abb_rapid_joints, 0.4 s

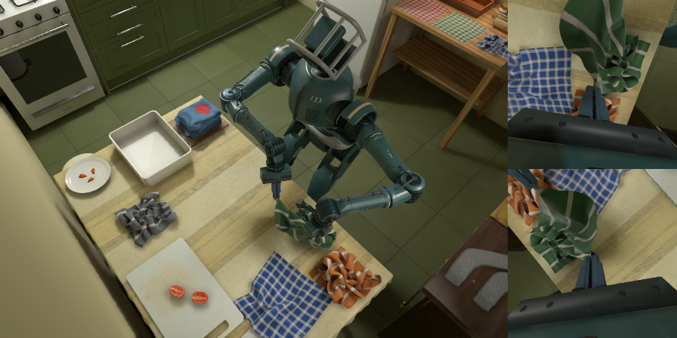R joints 90 -7 -87 83 77 -72 27, 421 201 952, 21 36 -91, 90 -44 4, 2. L joints 102 78 -98 102 100 -88 -66, 421 398 944, 3 -14 -99, -100 -1 -3, 3. Torso joints 348. Base. Camera 952 732 2180, -36 -45 -82, -79 61 1
T_ROB_R: MoveAbsJ [90.3,-6.8,-87.0,82.9,77.2,-72.0,26.8], vmax, fine, tool0;
T_ROB_R: g_MoveTo 2.3;
T_ROB_L: MoveAbsJ [101.6,78.0,-98.4,101.7,99.5,-87.7,-66.1], vmax, fine, tool0;
T_ROB_L: g_MoveTo 2.5;
Set_torso [348.0];
Set_base [0.0,0.0,0.0];

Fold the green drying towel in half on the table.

T_ROB_R: MoveAbsJ [95.2,0.2,-81.2,89.6,83.5,-78.2,16.9], vmax, fine, tool0;
T_ROB_R: g_MoveTo 3.1;
T_ROB_L: MoveAbsJ [105.8,77.1,-92.8,104.3,102.9,-92.3,-60.0], vmax, fine, tool0;
T_ROB_L: g_MoveTo 3.0;
